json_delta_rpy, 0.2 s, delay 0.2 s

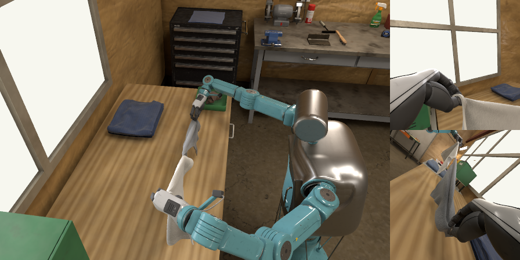R 641 -408 931, 14 28 -95, 41 86 31, 0, tips 16 42 123, 22 56 126, 4 56 125. L 608 419 1271, 24 -68 -69, -93 3 -36, 0, tips 17 -41 124, 22 -54 125, 5 -52 123. Base. Camera 447 947 1979, 11 -76 -64, -99 -15 1

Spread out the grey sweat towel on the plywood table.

{"left": {"position": {"x": -2.1, "y": 4.1, "z": -0.9}}}
